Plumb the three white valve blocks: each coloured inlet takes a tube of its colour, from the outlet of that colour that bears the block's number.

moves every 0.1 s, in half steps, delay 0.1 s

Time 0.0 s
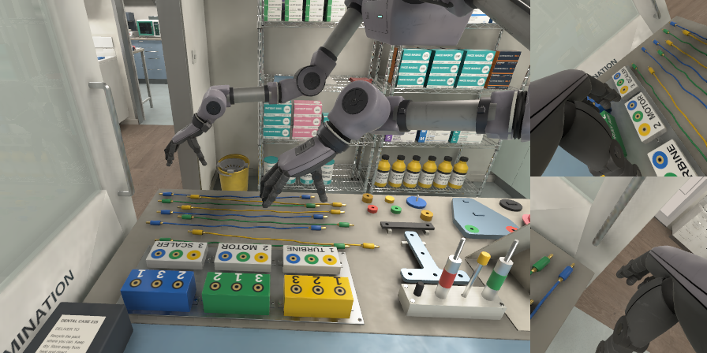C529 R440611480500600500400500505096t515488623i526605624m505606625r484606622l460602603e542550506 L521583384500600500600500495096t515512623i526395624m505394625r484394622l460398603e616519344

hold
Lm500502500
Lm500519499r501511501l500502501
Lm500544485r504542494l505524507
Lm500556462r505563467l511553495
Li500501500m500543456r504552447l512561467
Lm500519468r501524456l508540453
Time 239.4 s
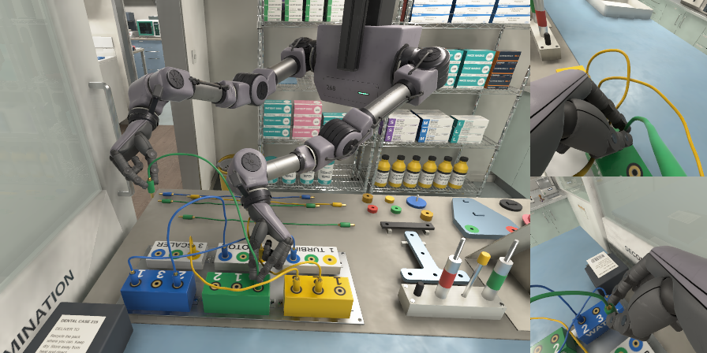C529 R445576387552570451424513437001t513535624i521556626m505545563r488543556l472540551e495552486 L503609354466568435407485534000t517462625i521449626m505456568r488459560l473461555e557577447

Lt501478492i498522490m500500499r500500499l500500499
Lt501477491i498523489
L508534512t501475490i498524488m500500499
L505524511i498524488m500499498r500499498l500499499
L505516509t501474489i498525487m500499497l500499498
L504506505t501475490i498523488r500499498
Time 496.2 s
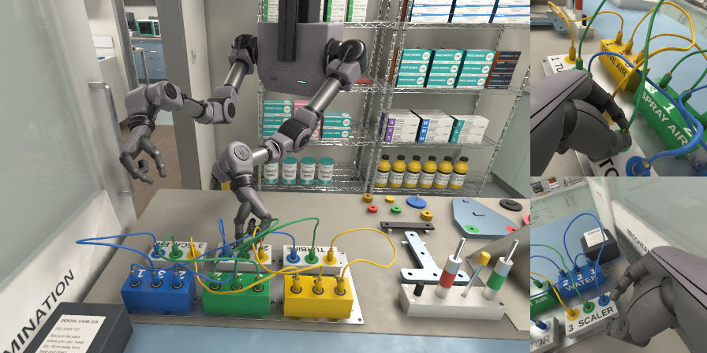C529 R438589414560571462437512423011t515528624i522565625m505544574r489540566l473538559e466578518 L494617384466569436407485534000t516463624i521444625m505456567r489460560l473462555e530592491

hold
L506534509t504469485i498527485m500500497l500499498
L506526507t503472488i498524488m500499498r500499499l500499498
L504516505t502475489i498521489
L503506503t502477491i499519491m500499499r500498499l500499499
L502498501t502479492i499518492
L502490499t502480492i499517492
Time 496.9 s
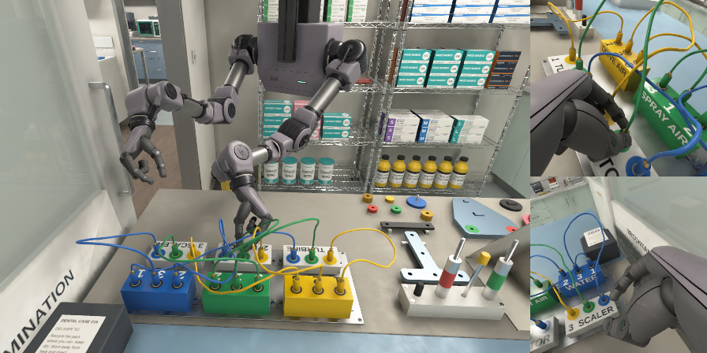C529 R438589415560571462437512423011t515528624i522565625m505544574r489540566l473538559e466579518 L494617384466570437407485533000t515462624i521444625m505455563r488458556l472460551e530591491

L501484498t503481493i499516493
L501484498500500500500t503481493
Lt503483494
Lt503485494
Lt503491497i499510496
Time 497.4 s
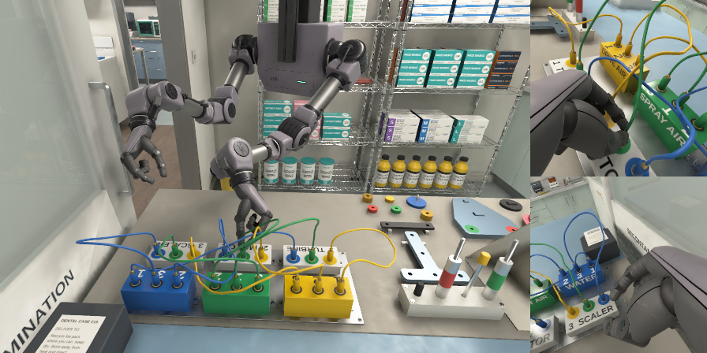C529 R438589415560571463437513423011t515528624i522565625m505544574r489540566l473538559e466578518 L494615384466571438407485533000t513457623i521445624m505455563r488457556l472460551e529590490

Lt503496499i500505498m500500502r500501502l500500501
L499496498t503497499m500501503r500501503l500501502
R499498511 L499498498t503500500i500502499m500501504r500502504l500501503
R497496526 L499502498t503506501i501496501m500500506r500501505l500502505
R495494549 Lt503512501i501491501m500501507r500501506l501502506
R495490564 Lt502512501i501490501m500500507r500501506l500501506
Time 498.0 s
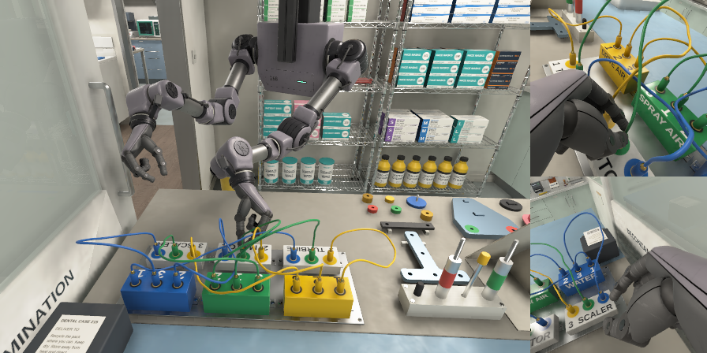C529 R438589418560571462437513423011t515528624i522565625m505544574r489540566l473538559e466581519 L494615384466570437407485533000t513460623i521445624m505456567r488459560l473461554e529590490

R495488574 L501500502l500500503
R494488576 L502498506
R491488575 L505490509
R492488577 L510482514
R494488576 L516470522509500494500
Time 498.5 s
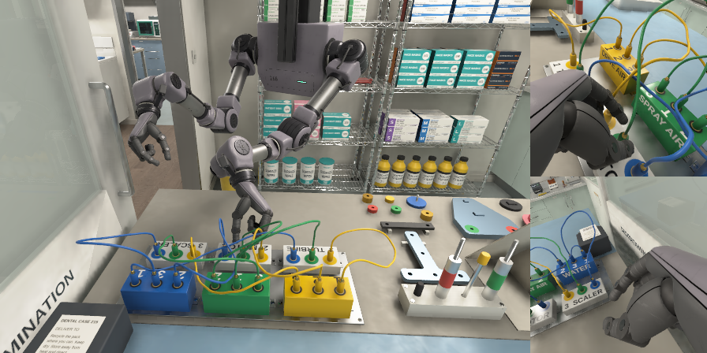C529 R436586435560571462437512423011t515528624i522565625m505544574r489540566l473538559e467592527 L494614385466570437407485533011t515472624i522435625m505456574r489460566l473462559e529590491

R494488576 L521456532518500489500
R493486572 L523436537528500482500
R493486572 L528420542535500476500
R493488574 L535412546533508476500
R494488576 L545412550525520485500
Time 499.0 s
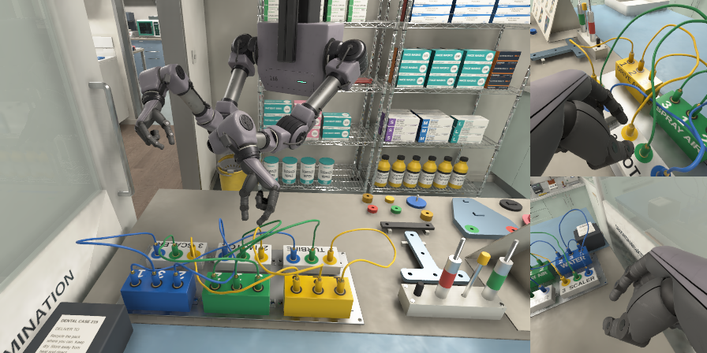C529 R434583452560571462437512423011t515528624i522565625m505544574r489540566l473538559e463600537 L499603392473581448406489532011t515472624i522435625m505456574r489460566l473462559e527588491

R494488576 L550432546508532500500
R494488576 L552446540493540512500
R491488575 L549460534484540519500
R491488575 L547466529481540520500
R493488572 L542470526479538520500
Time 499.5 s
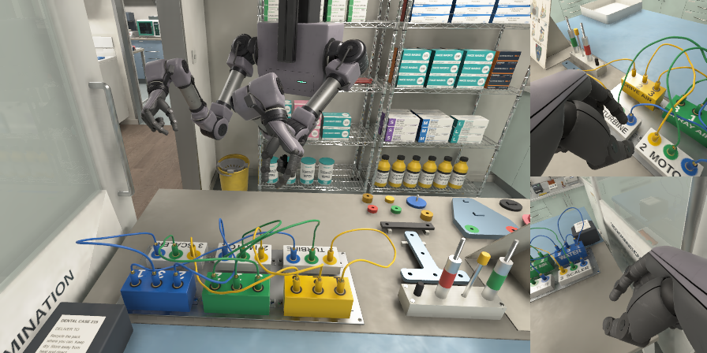C529 R432580472560571462437512423011t515528624i522565625m505544574r489540566l473538559e452606552 L510585404465586463416488553011t515472624i522435625m505456574r489460566l473462559e529594496

R494490568 L542472524479536520500
R496492555 L532476520484530517500
R496494538 L522484513491520511500
R498496517 L510492506495510505500
hold
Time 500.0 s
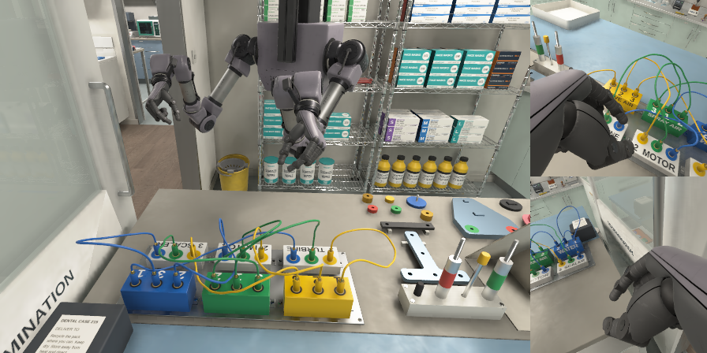C529 R431577488560571462437512423011t515528624i522565625m505544574r489540566l473538559e437605574 L519578411440572464438487577011t515472624i522435625m505456574r489460566l473462559e540604498

R500500500
L502500499500500500500
hold
R500500500 L500500500
hold
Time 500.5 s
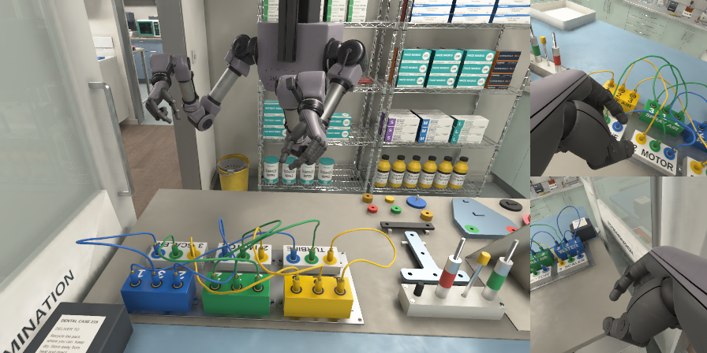C529 R431577490560571463437513423011t515528624i522565625m505544574r489540566l473538559e436604576 L520577411438570465440487579011t515472624i522435625m505456574r489460566l473462559e541604498

hold
hold
hold
hold
hold
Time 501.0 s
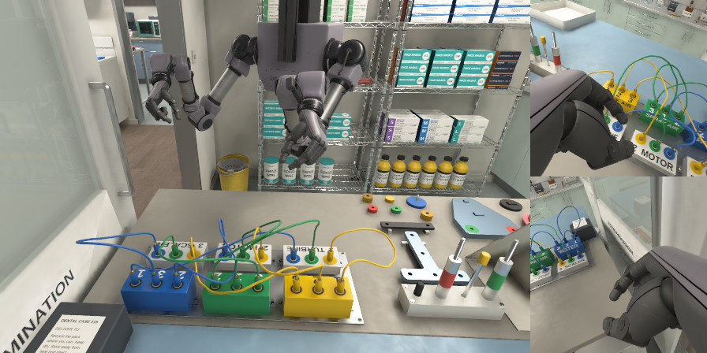C529 R431577490560571463437513423011t515528624i522565625m505544574r489540566l473538559e436604576 L520577411438570465440487579011t515472624i522435625m505456574r489460566l473462559e541604498

hold
hold
hold
hold
hold
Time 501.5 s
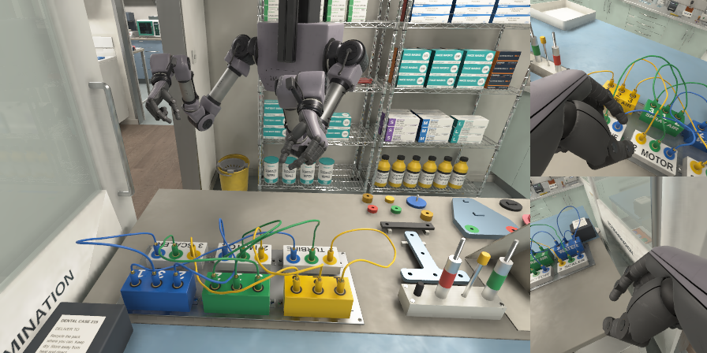C529 R431577490560571463437513423011t515528624i522565625m505544574r489540566l473538559e436604576 L520577411438570465440487579011t515472624i522435625m505456574r489460566l473462559e541604498

done
